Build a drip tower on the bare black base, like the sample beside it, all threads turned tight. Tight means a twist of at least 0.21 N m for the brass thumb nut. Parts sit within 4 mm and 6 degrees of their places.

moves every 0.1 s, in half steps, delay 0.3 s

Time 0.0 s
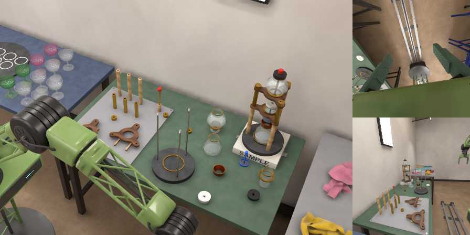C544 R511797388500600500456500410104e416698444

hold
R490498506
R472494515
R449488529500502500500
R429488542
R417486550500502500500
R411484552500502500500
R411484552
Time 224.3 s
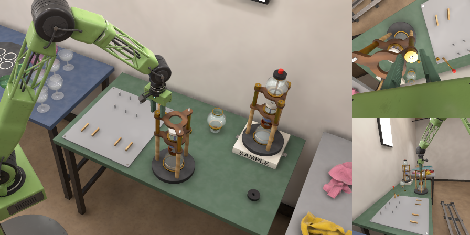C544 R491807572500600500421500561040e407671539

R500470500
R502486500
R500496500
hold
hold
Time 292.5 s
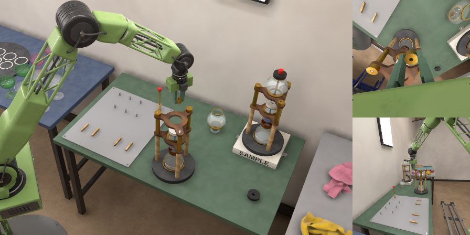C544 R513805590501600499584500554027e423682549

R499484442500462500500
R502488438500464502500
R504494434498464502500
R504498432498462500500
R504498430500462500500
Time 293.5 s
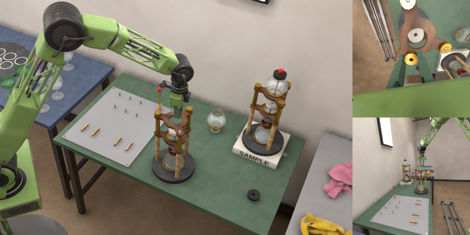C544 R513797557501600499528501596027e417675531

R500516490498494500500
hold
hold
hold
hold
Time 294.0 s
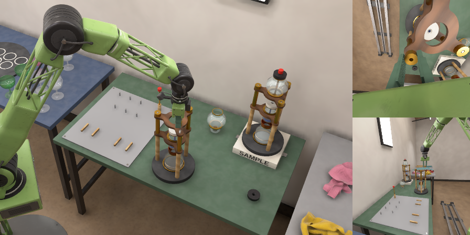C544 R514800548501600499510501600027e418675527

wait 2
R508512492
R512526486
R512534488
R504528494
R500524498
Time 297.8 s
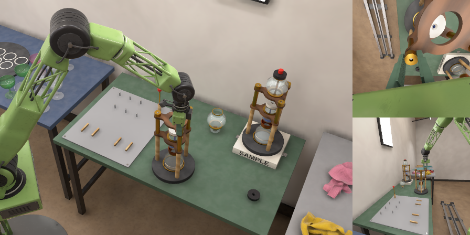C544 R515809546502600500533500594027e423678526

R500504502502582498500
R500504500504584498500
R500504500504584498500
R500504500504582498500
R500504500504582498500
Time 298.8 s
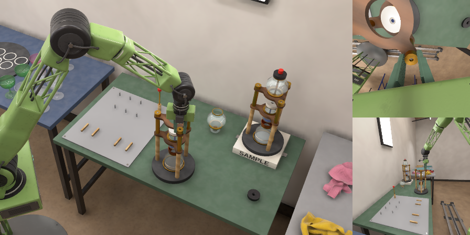C544 R515809546501600499598498480027e423678527

R500504500502582498500
R500502500502584498500
R500502500502584498500
R500502500502582498500
R500502500502582498500
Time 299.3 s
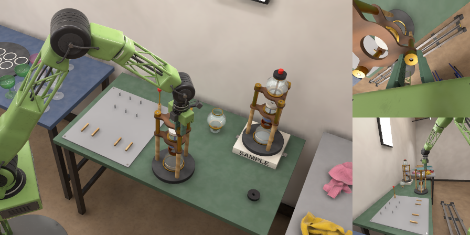C544 R515809546501600499556499417027e423678527

R500502500502582498500
R500502500502582498500
R500502500502582500500
R498502502502582500500
R500502502502582498500
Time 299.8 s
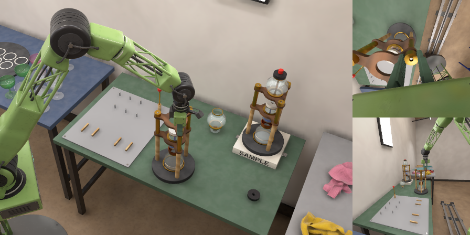C544 R515809546502600499484500401027e423678526

R500502502504584498500
R500502500504584498500
R500502500504582498500
R500502502504582498500
R500502502504582498500
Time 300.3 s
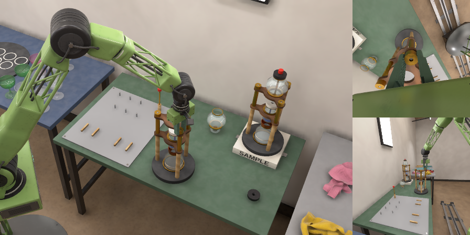C544 R515809546501600499420500440027e423678527

R500502502502582498500
R500502502502582498500
R500502502502584498500
R500502500502584498500
R500502502504582496500
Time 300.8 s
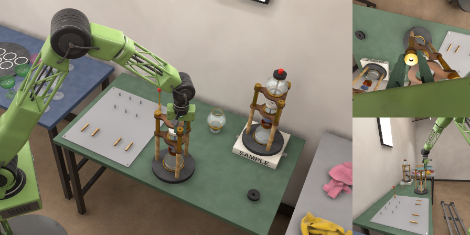C544 R515809546501600499401501511027e423678527

R500502502502582496500
R500502500502582498500
R500502500502572498500
R500502500500542498500
hold
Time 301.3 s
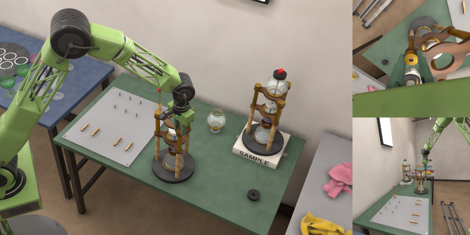C544 R515809546501600500442501582027e423678526

hold
R500498502500500498511
R500498500500496500500
R500498500500466500500
R502500500498436500500
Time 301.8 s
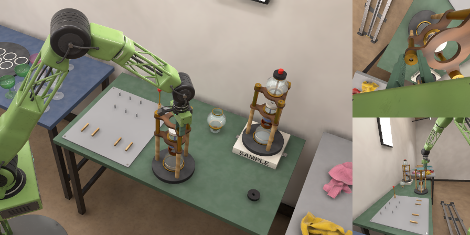C544 R515809546502600500458501591027e423678526

R500498500498420500500
R500500500498418500500
R500500500500418500500
R500500500500418500500
R500500500498418500500
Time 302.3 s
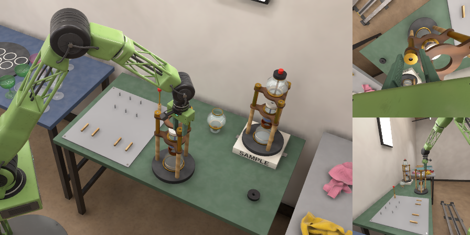C544 R515809546502600499421502561038e423678527

R500500500498418500500
R500500500498418500500
R500500498498418500500
R500500500498418502500
R500500500498418502500
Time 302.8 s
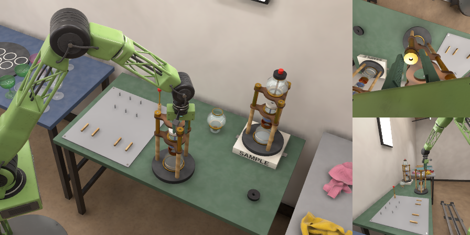C544 R515809546502600500401502489038e423678527

R500500500498418500500
R500500500498418500500
R500500500500418500500
R500500500500418500500
R500500500498418500500
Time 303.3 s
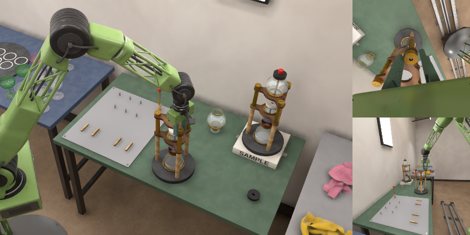C544 R515809546502600499436501423038e423678527

R500500500498418500500
R500500500498418502500
R500500500498418500500
R502502502498418500500
R500500500498418500500
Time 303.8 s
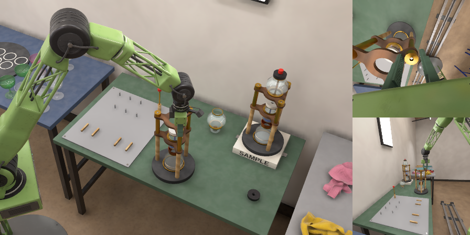C544 R515808546502600500515499401038e422677526

R500500500498418500500
R500500500498418500500
R500500500498418502500
R500500500498418502500
R500500500498418500500
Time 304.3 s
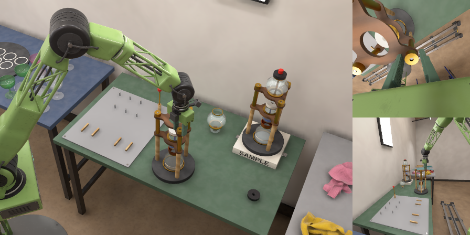C544 R515809546502600500575498434038e422677527

R500500500498418500500
R500500500498418500500
R500500500500418500500
R500498500500418500500
R500500500498418500500
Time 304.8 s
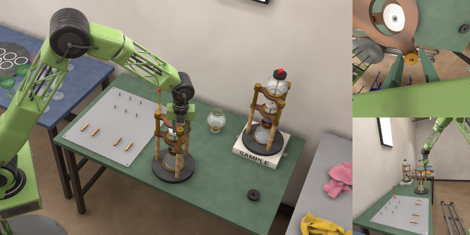C544 R515809546502600499600498505038e423678527

R500502500498418500500
R500500500498418500500
R500500500498418500500
R500500500498430500500
R500500498500462500500
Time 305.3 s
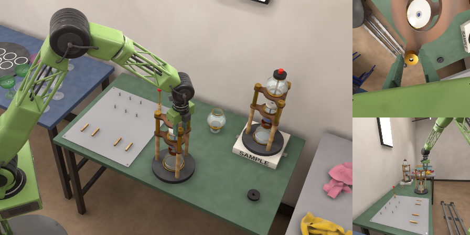C544 R515809546502600500563499578038e422677526

hold
hold
R500500502500500500482
hold
hold
hold
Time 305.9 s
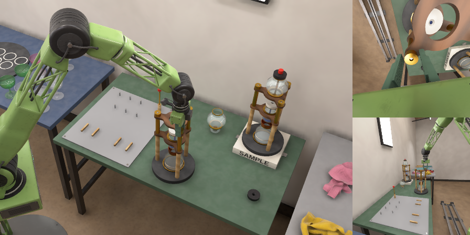C544 R515809546502600500535499594038e422677526

hold
hold
R500500500
hold
R500500500500504500491
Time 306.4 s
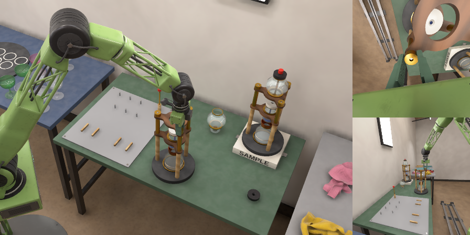C544 R515809546502600500534499594028e422677526

R500500500500528500500
R500500500500560500500
R500500500502578500500
R500500500502582500500
R500500500502582500500
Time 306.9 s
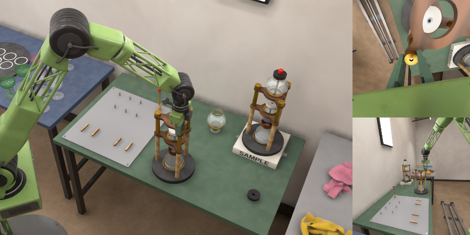C544 R515809546502600500548499588027e422677526

R500500500504582500500
R500500500504582498500
R500500500502582498500
R500500500502582498500
R500500500504582498500
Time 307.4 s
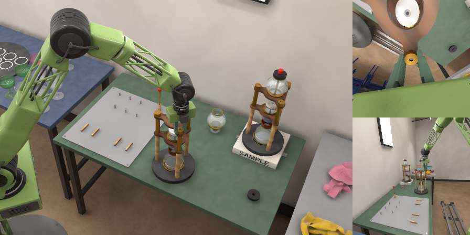C544 R515809546502600499595499530027e423678527

R500500500504582496500
R500500500502582498500
R500500500502584498500
R500500500502584498500
R500500500502582498500
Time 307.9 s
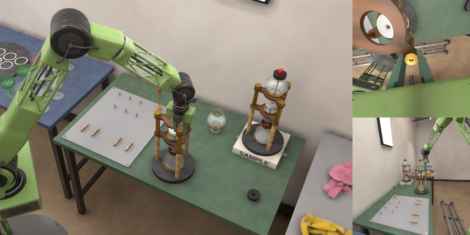C544 R515809546501600500590499455027e423678526

R500500500502582498500
R500500500502582498500
R500500500502582498500
R500500500502582498500
R498500500502582498500
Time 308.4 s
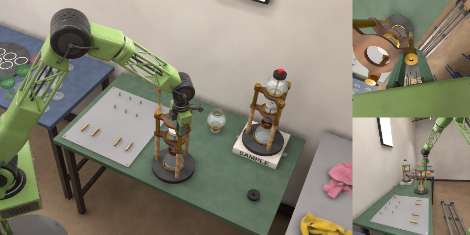C544 R515809546502600499533499405027e423678526

R498500500502582500500
R498500500502582500500
R500500502502582498500
R500500502504582498500
R500498502504582498500
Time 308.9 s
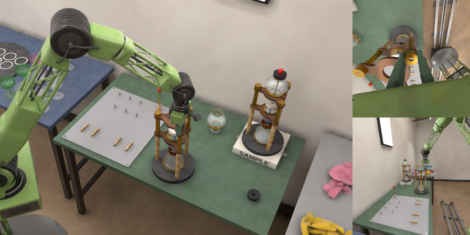C544 R515809546502600499458500409027e423678527

R500498502504582498500
R500498502504584498500
R500498502504584498500
R500498502504582498500
R500498502504582498500
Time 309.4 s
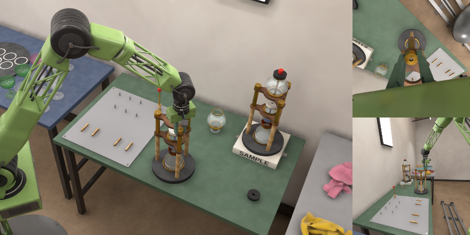C544 R515809546501600499407501464027e423678527

R500498502502582498500
R500498502502582498500
R500498502502582496500
R500498502502582496500
R500498502502582498500
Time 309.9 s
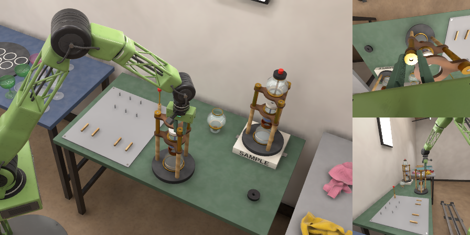C544 R515809546501600499411501546027e423678527

R500498500502574498500
R500498500502546498500
hold
R500498502
hold
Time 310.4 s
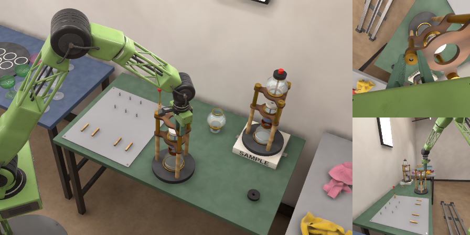C544 R515809546501600499456501590027e423678527

R500498502500500498511
hold
hold
hold
R500500498500492500500
R500500500500462500500
